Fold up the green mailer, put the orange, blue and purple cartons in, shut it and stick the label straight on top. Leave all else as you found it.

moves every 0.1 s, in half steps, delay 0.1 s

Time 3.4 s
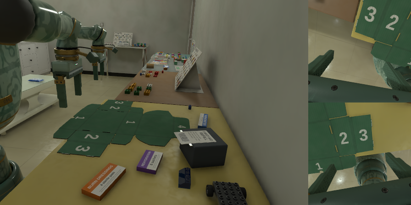C520 R437562406500600501497501400110e441502334 L431571520500600500497500400110e361512538

hold
B500502500
B499506499
B498513498
B497520497
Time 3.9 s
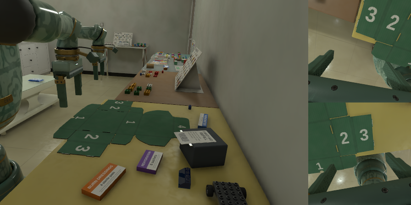C520 R437562408500600501497501400110e441502335 L431571521500600500496500400110e361512539

B496526496
B495531495
B494535494
B493539493
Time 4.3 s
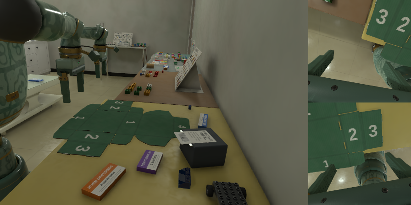C520 R436562418500600501495501400110e439502344 L431571532500600500495500400110e361512549

L498500501 B493543493
B493545493
B493546493
B493546492
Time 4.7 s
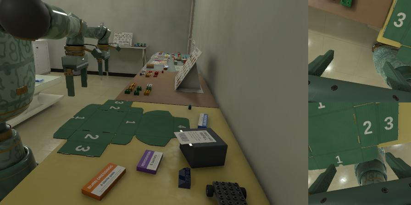C520 R433562435500600500493500400110e436502360 L431571549500600500493500400110e362512567

R499498498 B493545492
B493543493
B493541494
B494537494
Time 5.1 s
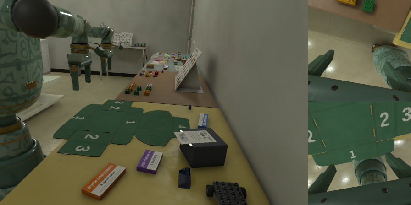C520 R432562452500600500491501400110e432502378 L432571566500600500491500400110e363512586

B495532495
B496527496
B497521497
B498515497
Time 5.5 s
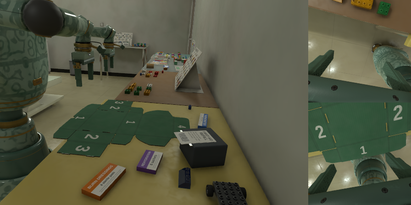C520 R431562465500600500490500401110e430502391 L433571578500600500489500401110e364512600

B498508498
hold
hold
hold
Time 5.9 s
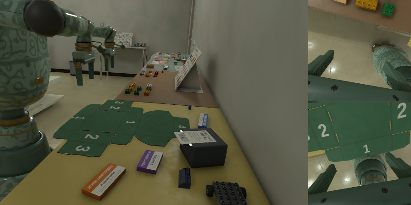C520 R430562467500600500489500401110e429502394 L433571581500600500489500401110e365512604

hold
hold
hold
hold
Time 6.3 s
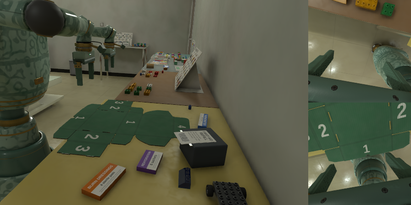C520 R431562467500600501489501401110e429502394 L433571581500600500489500401110e365512604

R533516478
R568534454
R582542443
R582542443
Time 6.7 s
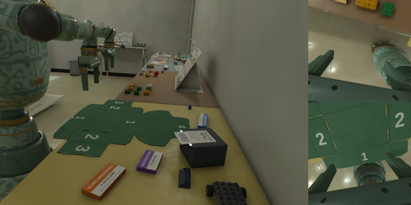C520 R440567461500600501489501401110e428505390 L433571581500600500489500401110e365512604

R579540446499502498500
R573536450e488532484
R546522468
R518508487
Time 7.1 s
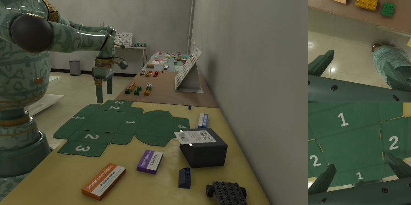C520 R456575450500600500488500401110e425512385 L433571581500600500489500401110e365512604

hold
hold
hold
hold
L499500498
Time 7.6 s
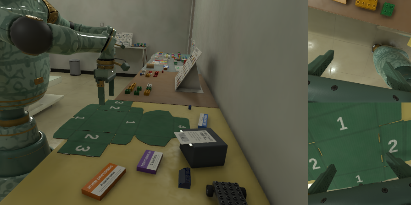C520 R456575449500600500488500401110e425513384 L433571581500600500489500401110e365512604

L498504497500502500500
L497508490498504501500e500512497
L496516478496508501500e501520494
R500500500 L494522469493512500500e502524493
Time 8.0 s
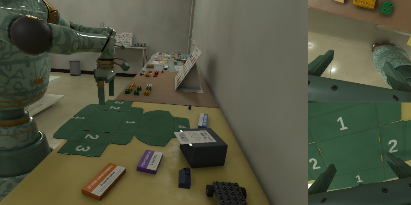C520 R456575449500600500488500401110e425513384 L433572579499600499487499401110e365513604

L493528458491516502500e504528492
L494534445488520501500e508540487
L497536432488526501500e512546483
L499536418487530500500e520550480
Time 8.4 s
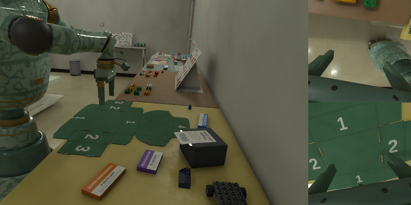C520 R456575450500600500488500401110e425513384 L431579569498600492474492404110e366519602

L504532405484534499500e528552477
L505530394483540498500e535552474
L505524384484546495500e542550469
L505516376484548492500e549548466
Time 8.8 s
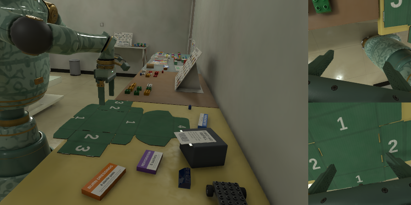C520 R457575450500600500488500401110e425513384 L432586548495598482449482416110e372530597

L505506374484552489500e557542462
L504500375488554487500e564534462
L499494378490556487500e570524460
L493490388492556486500e570516460
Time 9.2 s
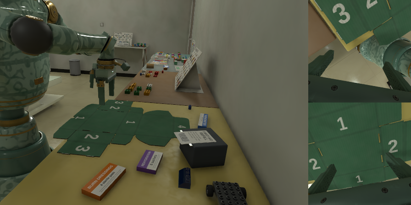C520 R457575450500600500488500401110e425513384 L432587522494597475420481443110e384539589

L492486399494556485500e568508461
L490486413498552484500e567502462
L489486428501548484500e562494466
L487488442502544486500e554490469
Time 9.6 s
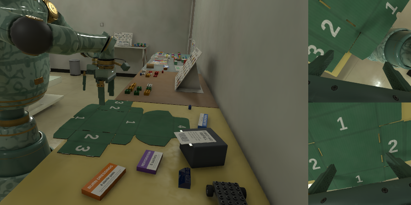C520 R456575449500600500488500401110e425513384 L430585502495597475403490480110e399541580

L488488454502538489500e548488474
L489492466503530490500e539488478
L492494476502524493500e530488483
L494496485502516496500e519492488
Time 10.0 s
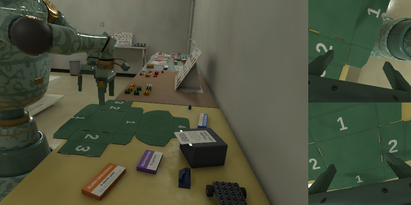C520 R457575449500600500488500401110e425513384 L428583493497598479400498506110e409539574

L497498492500508497500e511496494
L498498497e503498498
hold
L498498501500500500500
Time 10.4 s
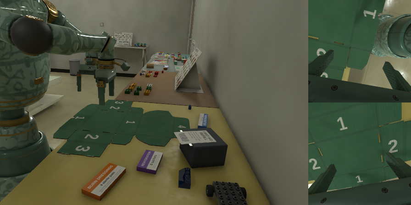C520 R457575450500600500488500401110e425513384 L427582491498598479401500511110e412538573

hold
hold
L500500500
R500504500e507490502 L500506500e515486504
R500516500e514484502 L499516498e532474509
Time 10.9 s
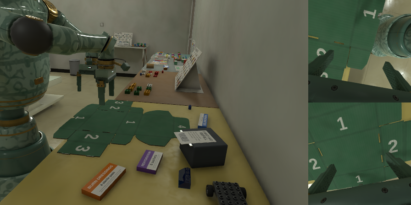C520 R456576450500600500488500401110e425513384 L427582491497598479401500511110e412537573

R500524500e517484502 L500524500e537474510
R500518500e514484502 L500518500e530478507
Re510480503 Le521478504
hold
